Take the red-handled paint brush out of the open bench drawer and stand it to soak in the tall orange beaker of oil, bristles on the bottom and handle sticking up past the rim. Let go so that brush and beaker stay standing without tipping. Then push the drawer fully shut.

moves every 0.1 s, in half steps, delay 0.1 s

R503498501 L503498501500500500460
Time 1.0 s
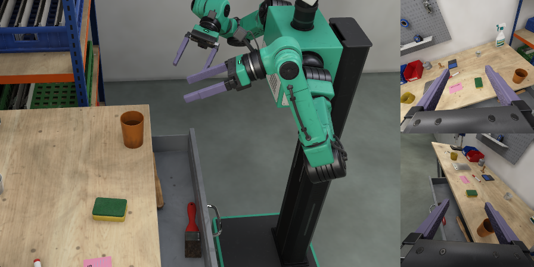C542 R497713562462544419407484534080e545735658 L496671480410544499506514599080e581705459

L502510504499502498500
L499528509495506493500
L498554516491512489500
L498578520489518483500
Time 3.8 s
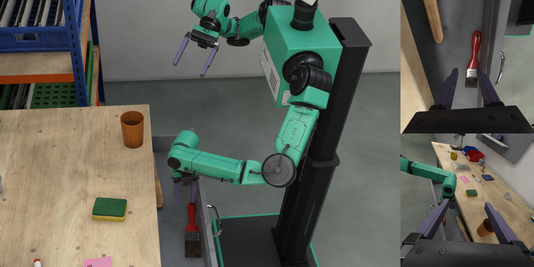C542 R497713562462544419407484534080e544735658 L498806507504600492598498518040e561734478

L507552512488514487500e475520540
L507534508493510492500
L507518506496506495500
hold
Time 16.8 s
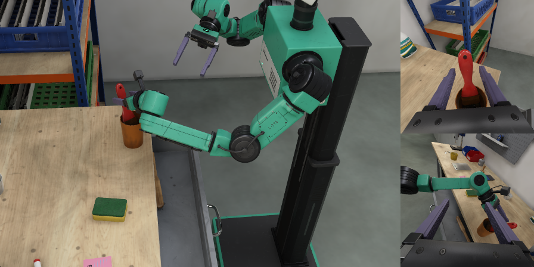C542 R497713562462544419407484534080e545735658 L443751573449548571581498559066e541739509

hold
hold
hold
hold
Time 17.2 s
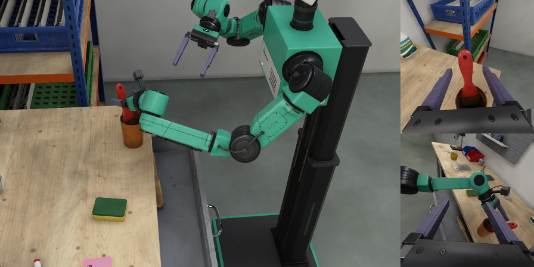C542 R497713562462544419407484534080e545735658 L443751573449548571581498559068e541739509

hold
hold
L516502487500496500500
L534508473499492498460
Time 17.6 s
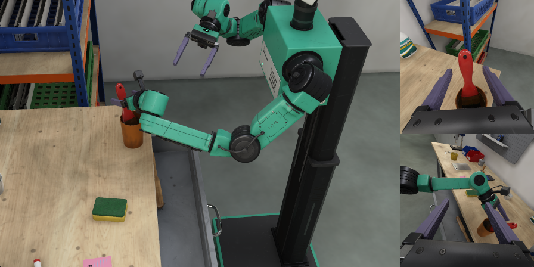C542 R497713562462544419407484534080e545735658 L444751573449548571581498559068e541739509

L556518458497490497460
L576526447496486495460
L586534447495484493460
L591542454494486492471e593522462
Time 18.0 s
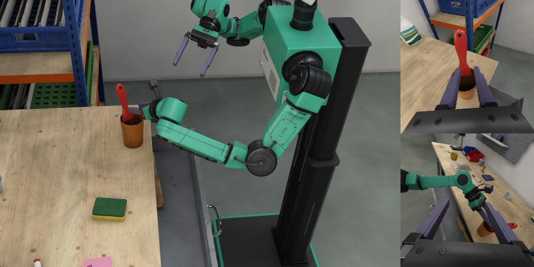C542 R497713562462544419407484534080e545735658 L456756563444552565574498567020e552745501

L591548458494486492500e596516470
L591554463494484492500
L590558467494484492500
L589560468496484491500
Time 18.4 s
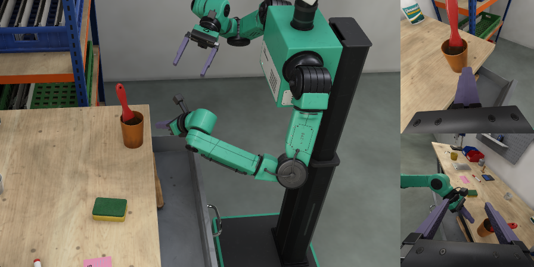C542 R497713562462544419407484534080e545735658 L476766554440557555566497575000e573748492

L589562468496486491500
L589562470494486492500
L590562472494484490500
L590562472494484490500e588470505
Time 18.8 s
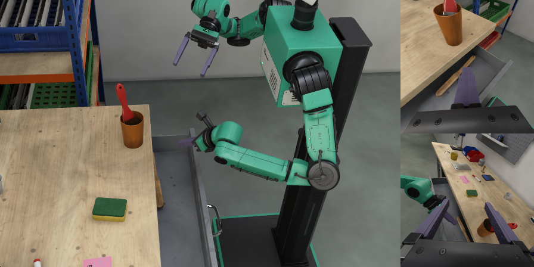C542 R497713562462544419407484534080e545735658 L495780547438563546557495582000e594744488

L588562473494484492500
L583566470494484492500
L573576468494482490500
L562586466492482490500
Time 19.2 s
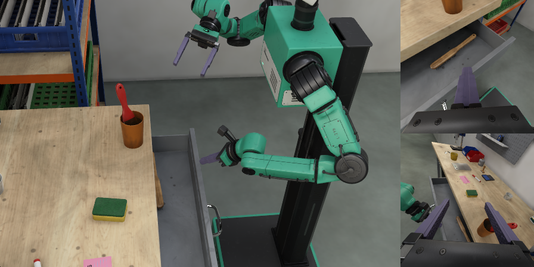C542 R497713562462544419407484534080e544735658 L513794541437569536546496589000e613736488

L541594464492482490500
L521598466493482492500
L503584471493484494500
L488564477494488496500
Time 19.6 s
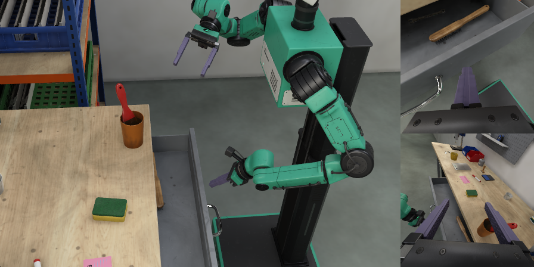C542 R497713562462544419407484534080e544735658 L520815533438574524533498594000e618736495

L469536482496492500500
L452512487499494503500
L435502490501496508500
L500502500500500500510
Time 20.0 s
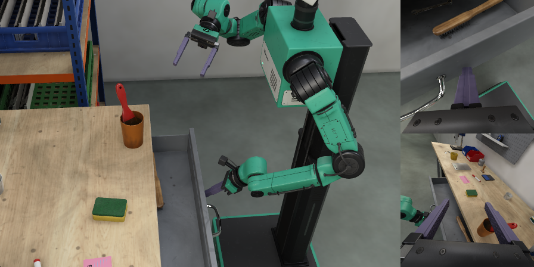C542 R497713562462544419407484534080e544735658 L516821530437575519528500596000e614741499

L500500500500500500505
hold
hold
hold
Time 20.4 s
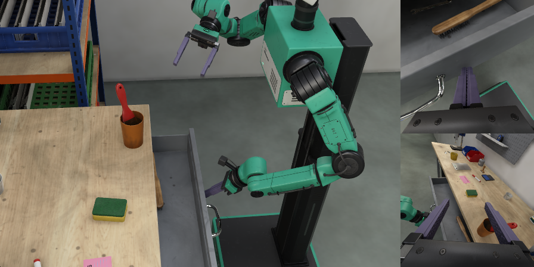C542 R497713562462544419407484534080e544735658 L515821530437575519528500596000e614741499

L498500501502498506500
L496500502503496512500
L493500499504494516500e501500502
L490500497506494519500
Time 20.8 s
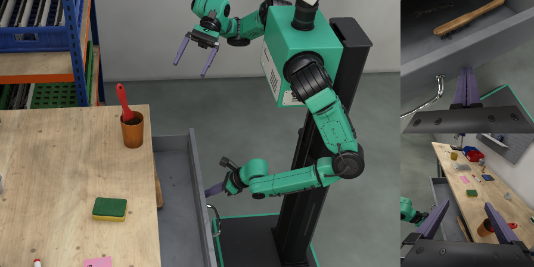C542 R497713562462544419407484534080e544735658 L515822530432571519527500596000e614741498

L486500497504494520500
L481498497504492520500
L477498496505492517500
L474498495503494514500
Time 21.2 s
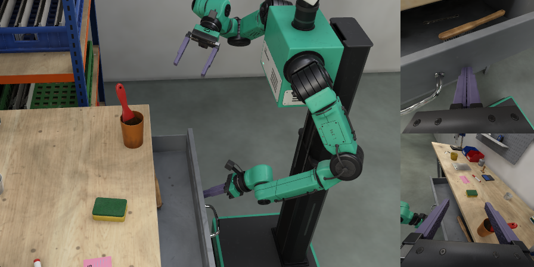C542 R497713562462544419407484534080e544735658 L513822530422560517522500598000e612741497

L470498495502496510500
L467498494501498508500
L462498492500498506500
L458498491
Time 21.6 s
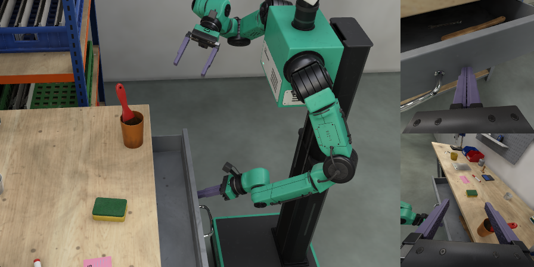C542 R497713562462544419407484534080e544735658 L507822530417554516519500598000e608743496

L449498491501498502500
L444498490502496504500
L440498490500496504500
L437498489500496504500
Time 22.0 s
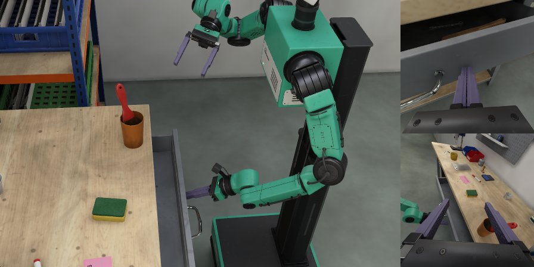C542 R497713562462544419407484534080e544735658 L497822529416552515518499598000e601747496

L435498488
L435498488502496504500
L433498489500496504500
L435498490500496504500
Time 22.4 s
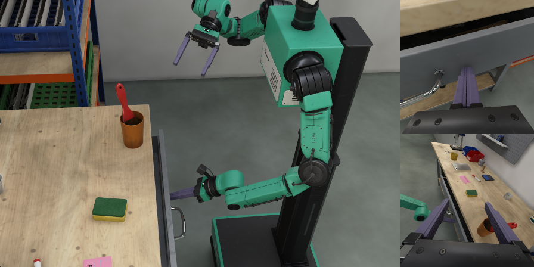C542 R497713562462544419407484534080e544735658 L484822527414550513515500599000e591750497

L437498489
L440498490501498502500
L444498490502498504500
L449498493500498504500
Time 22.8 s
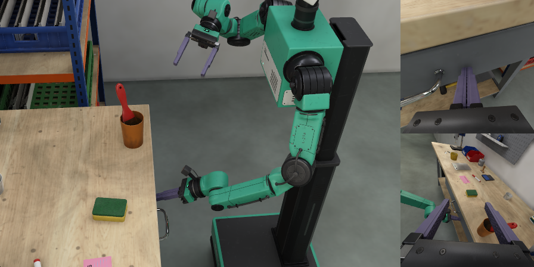C542 R497713562462544419407484534080e544735658 L471822525413548512514500599000e579751498

L458498493
L465498493500498500500
L472498494
L479498496
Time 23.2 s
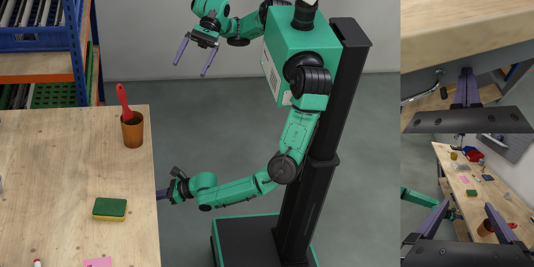C542 R497713562462544419407484534080e544735658 L461822524412547511512500599000e570750498

L487498499
L503500501
hold
hold
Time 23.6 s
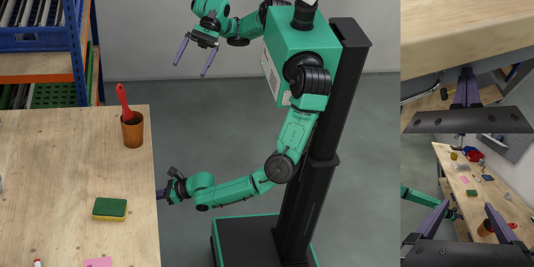C542 R497713562462544419407484534080e544735658 L460822523412547511512500599000e568750498

hold
hold
L515496500
L532494504500500500540
